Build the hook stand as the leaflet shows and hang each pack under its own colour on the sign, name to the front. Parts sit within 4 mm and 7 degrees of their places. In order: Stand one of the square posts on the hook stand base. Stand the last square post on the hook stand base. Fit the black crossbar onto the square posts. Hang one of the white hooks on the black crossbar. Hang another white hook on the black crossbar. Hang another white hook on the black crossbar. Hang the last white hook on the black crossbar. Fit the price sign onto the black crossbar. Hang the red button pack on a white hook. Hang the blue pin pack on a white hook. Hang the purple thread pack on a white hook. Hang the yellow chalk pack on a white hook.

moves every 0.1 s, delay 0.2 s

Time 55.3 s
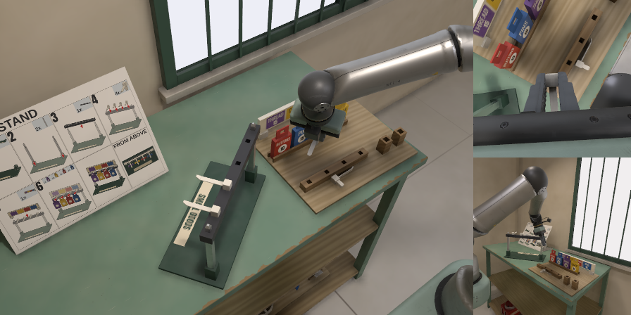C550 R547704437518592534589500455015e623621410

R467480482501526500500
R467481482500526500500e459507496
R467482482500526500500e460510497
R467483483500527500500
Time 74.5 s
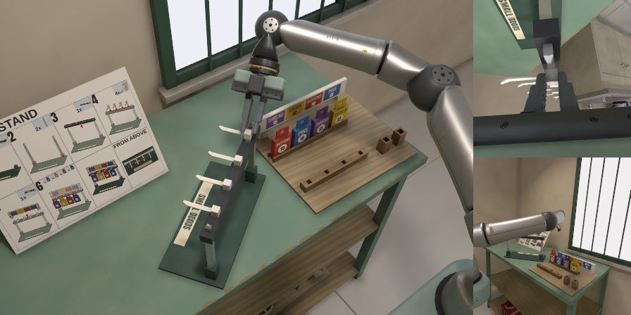C550 R508692430477571433594499467015e602660430

R500507500
hold
hold
hold
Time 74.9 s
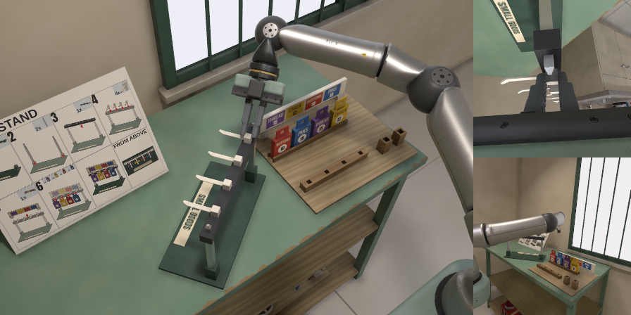C550 R508695430477571433594499467015e603661430

R500500500500500500500
hold
hold
hold
R500500500500500500513
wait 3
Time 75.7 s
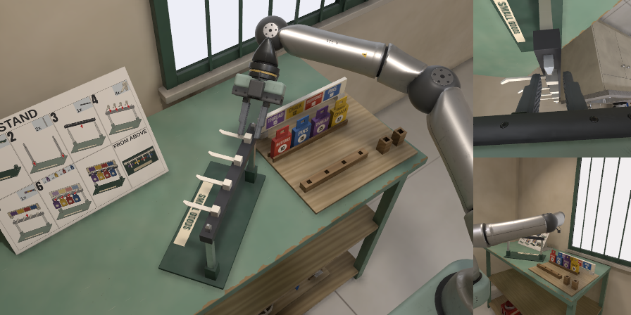C550 R508695430477571433594499467028e603662430

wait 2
R503493507
R506485516
R511485527503503498500
R517491535506506495500
R523500541508508493500
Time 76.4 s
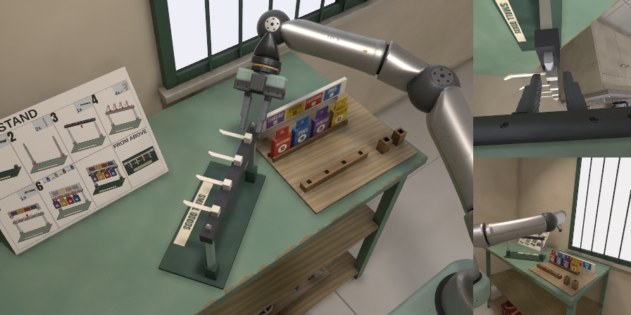C550 R509692433477571433594499467028e602660430

R526509544511510492512
R526514543512511491500
R526517540512512491500
R525519538512512491500
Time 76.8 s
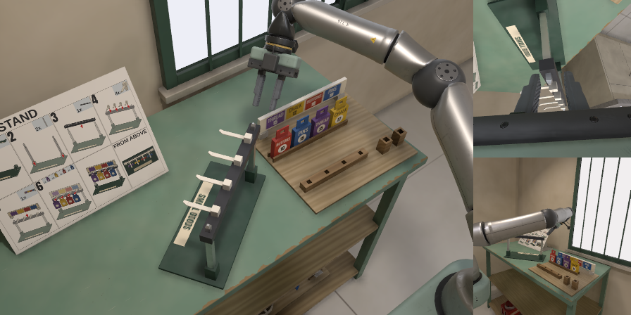C550 R519692451477580445589495455040e604656429

R526519537512511490500
R525520537513512490500
R525520537513512491500
R525519537512511491500
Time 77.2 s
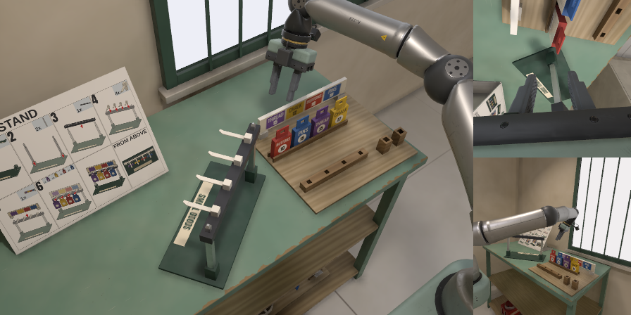C550 R530700468481592464579492439040e608654429

R525519537512511491500
R525519535512511491500
R524517533511511491500
R518513526509508493500
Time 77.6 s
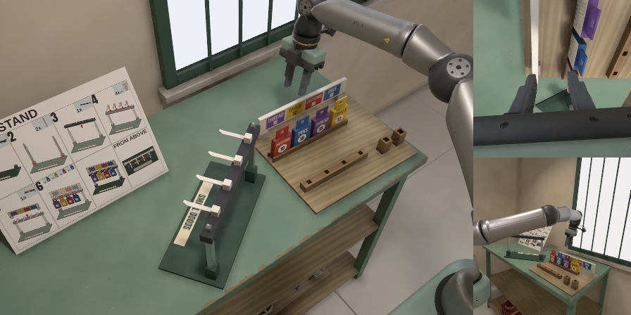C550 R541708485490598485566495425040e610653429

R511509517506505496500
R505504508503503498500
R501501502
hold
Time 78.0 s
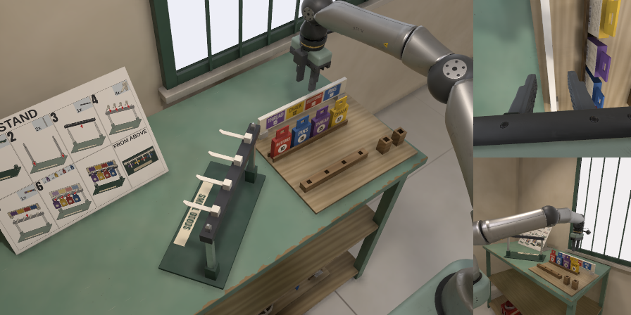C550 R550714497499600499555499417040e610654429

hold
R500510499
R500521499
R500526500
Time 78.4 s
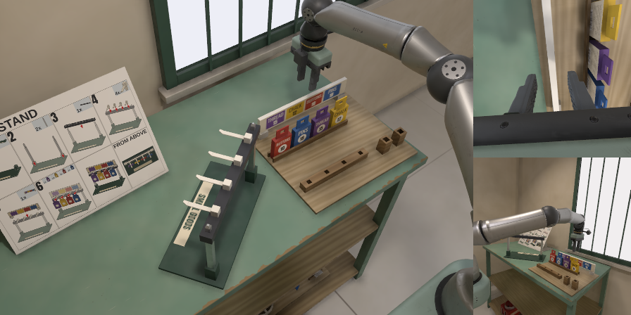C550 R550715497500600500554500416040e610654429

R500526500
R500525500
R500522500
R500517500
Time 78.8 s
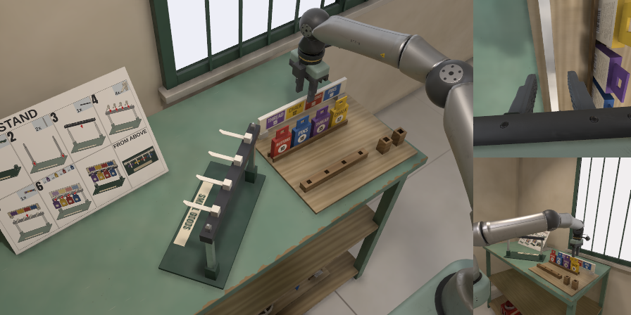C550 R550727497500600499554499416040e611658431

R501512500
hold
R500501501
R500500501500500500460
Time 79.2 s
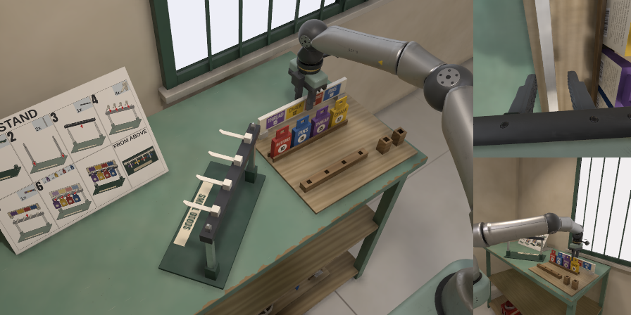C550 R550733497500600499554499416040e611662431

hold
hold
hold
hold
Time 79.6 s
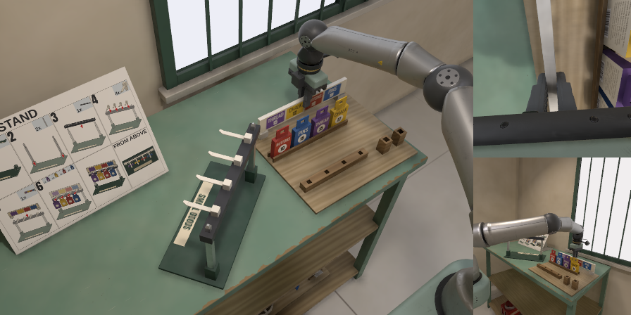C550 R550733497500600499554499416011e611662432

hold
R500498500
R500492500e501491500
R500484500e501482499
R500478500e500477499
R499474499e500476499
R499473500e500476499
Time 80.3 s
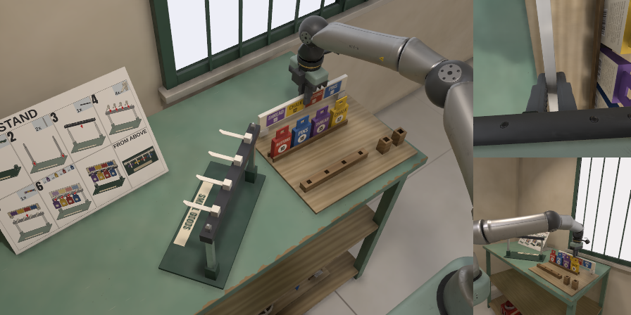C550 R550729497500600500554500416011e611658432

R500475500e501477500
R500478500e501477500
R500478500e501478500
R500481500e500479500
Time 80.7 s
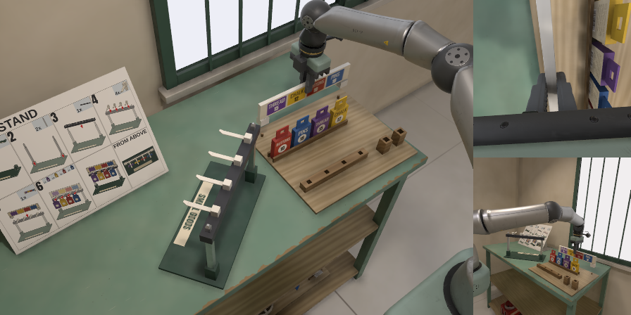C550 R550718497500600499554500416011e611647431

R501488500e501484500
R500496500
hold
hold
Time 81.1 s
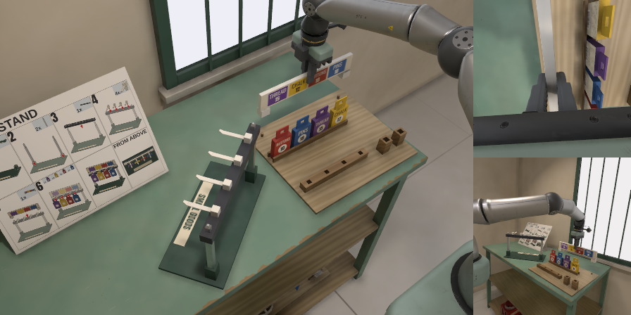C550 R550710497500600500554500416011e611639431

hold
hold
R499488498500507500500
R497476495500515500500
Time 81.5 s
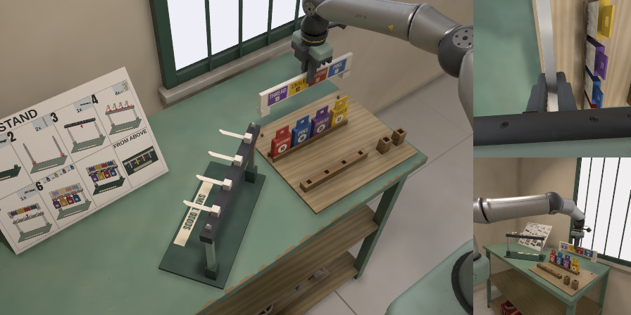C550 R550710497500600499554499416011e611639431

R494470488500520500500
R490471481500524500500
R487473476500526500500
R485476472500527500500
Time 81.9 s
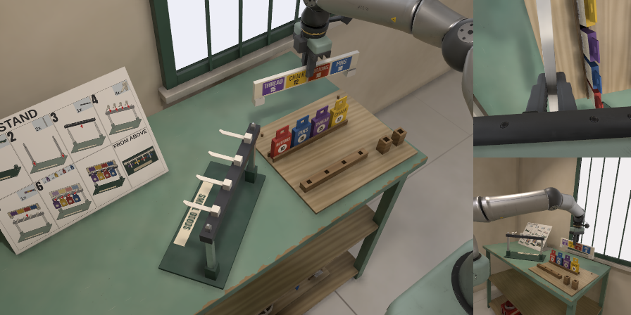C550 R549702494500600500537500407011e611633430

R483479469500527500500
R481481467499526500500
R480483465499526500500
R479485463500526500500
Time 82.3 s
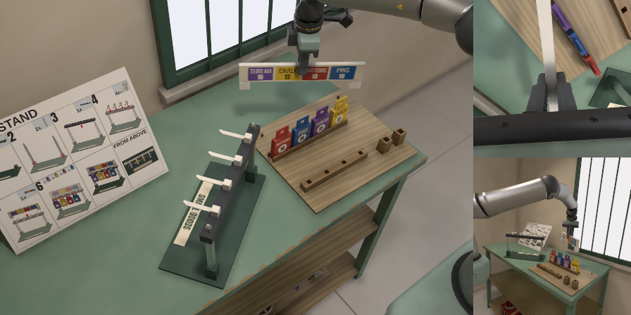C550 R542691482500600500496500400011e612621425

R479486461500526500500
R478487460500527500500
R477489459500527500500
R476489458500526500500
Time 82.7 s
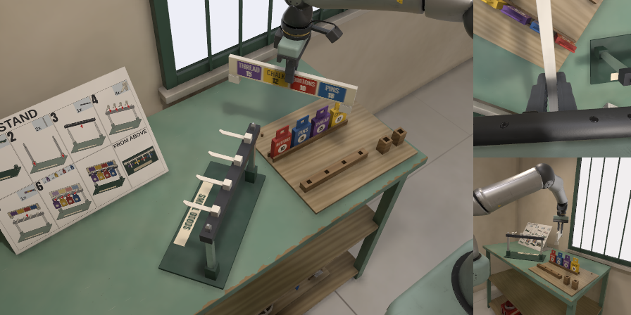C550 R533685466500600500456500410011e609610419

R476490458500526500500
R476490457500527500500
R476490457500527500500
R477490457500526500500
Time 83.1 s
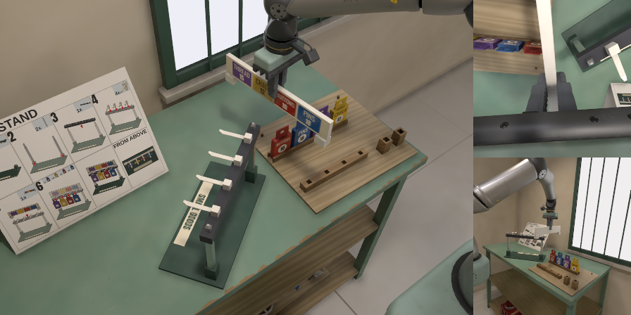C550 R522680447500600500424500435011e603600411

R477490457500526500500
R477491458500527500500
R477493459499527500500
R478495461499526500500
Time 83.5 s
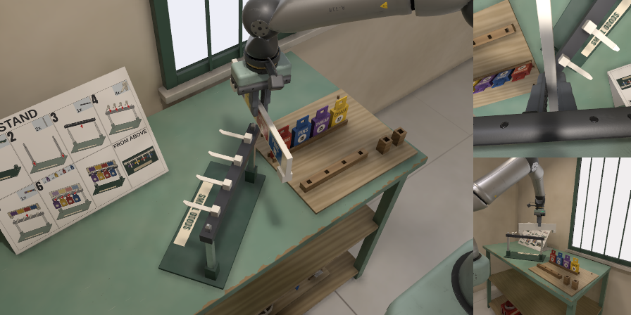C550 R512676428500600501404500472011e595593402

R480499465500525500500
R483503470500524500500
R489506480500518500500
R494508490500512500500
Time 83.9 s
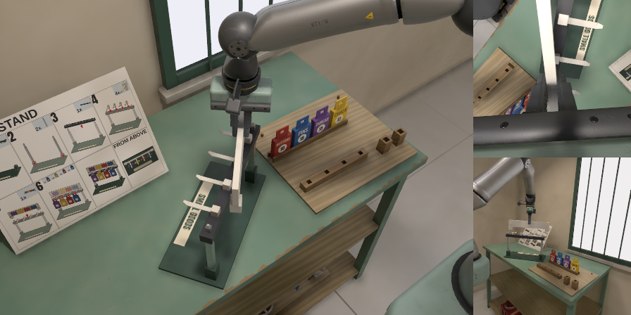C550 R502674410500600500401500513011e587589393

R498506497500506500500
hold
hold
R500499500
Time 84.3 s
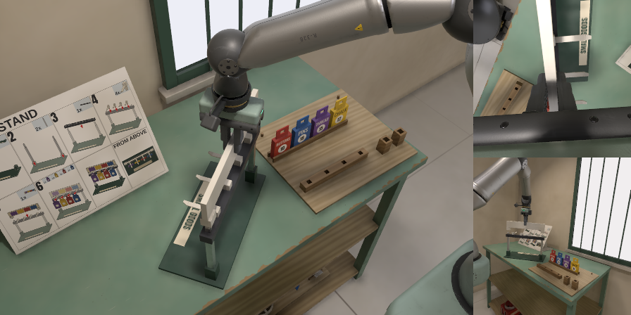C550 R499677404500600500405500533011e583589391

R500500500
R500504500500500501500
R500508500
R500508500
R500507499
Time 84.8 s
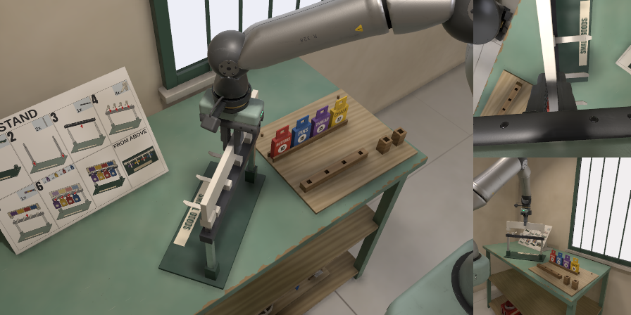C550 R499678404500600500405500532011e583589391

R500506500
R500506500
R500507500
R500509500
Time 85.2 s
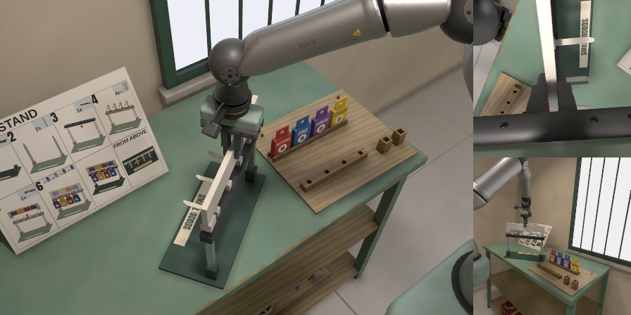C550 R499681404500600500405500532011e582590392

R500508500
R500506500
hold
hold
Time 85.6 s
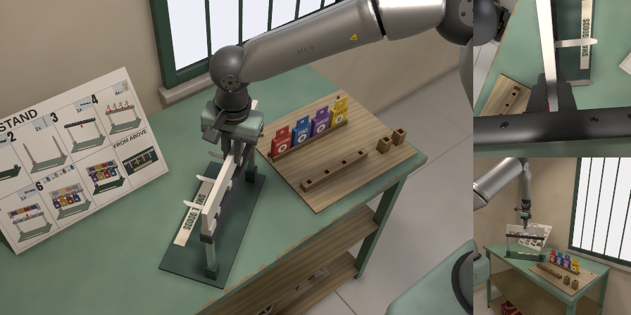C550 R499685404500600500405500533011e581591393

hold
R500501500500500500523
hold
hold
hold
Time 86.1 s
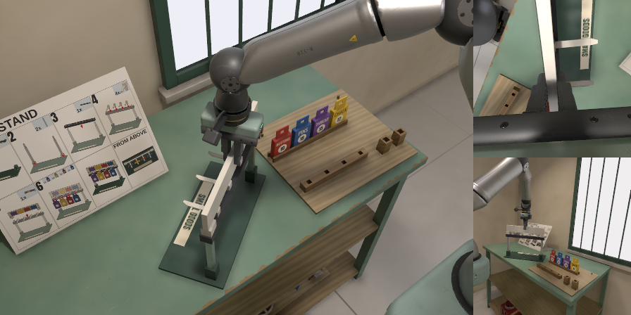C550 R499686404499600500405499533017e581591393

hold
hold
hold
hold
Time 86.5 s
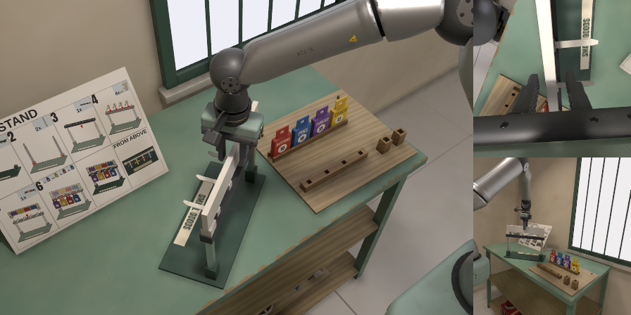C550 R499686404500600500405499533034e581591393

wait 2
R500487500
R501475500500499500500
R504475503500495500500
R509480508500488500500
R516485514500477500500e520497508
